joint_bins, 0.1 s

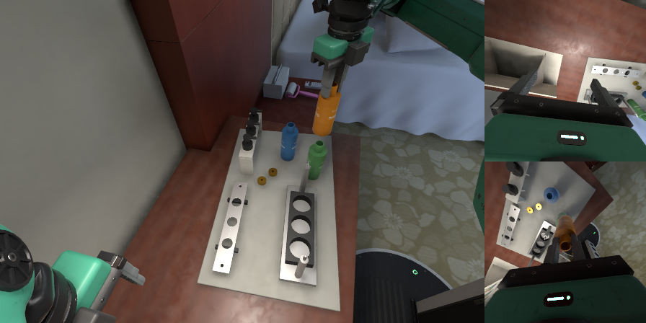R joints 94 62 -69 128 -73 107 -67, 421 -271 1082, 0 0 -100, -69 -73 0, 24. L joints 95 40 -81 84 93 -103 45, 663 251 1062, 0 0 -100, 0 -100 0, 110. Torso joints 594. Camera 472 227 1414, 22 -59 -78, -96 -26 -7

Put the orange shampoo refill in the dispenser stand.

133 113 123 125 130 124 156 0 128 128 128 128 128 128 128 255 128
